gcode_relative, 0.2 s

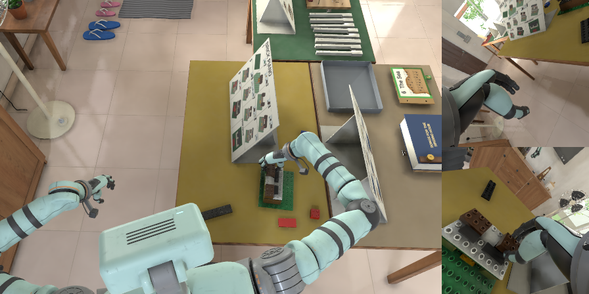R 472 -369 865, -1 1 -100, 33 94 0, 27, tips 12 19 104, 17 59 105, 4 60 105. L 448 201 959, 0 0 -100, -82 57 0, 39, tips 12 -13 104, 18 -65 105, 3 -65 105. Base. Camera -76 -69 2014, 50 -10 -86, -20 -98 0

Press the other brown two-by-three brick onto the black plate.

T1 G91 G1 X-0.8 Y-0.5 Z-5.6 A0.0 B0.0 C0.0 S12.5
T2 G91 G1 X0.0 Y0.0 Z0.0 A0.0 B0.0 C0.0 S39.2
